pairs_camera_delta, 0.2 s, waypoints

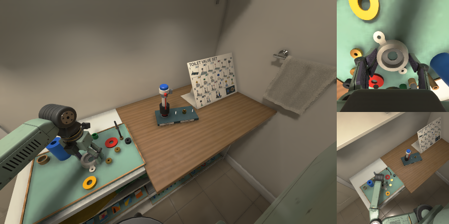R -343 199 560, 0 76 65, -100 -2 1, 75. Base. Camera 1341, 0 -76 -64

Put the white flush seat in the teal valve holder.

position x=+0 y=-5 z=-4 rotation rx=+0.1 ry=+0.5 rz=+0.4 grip=-8 | base forward=+0 left=+0 turn_left=+0.0
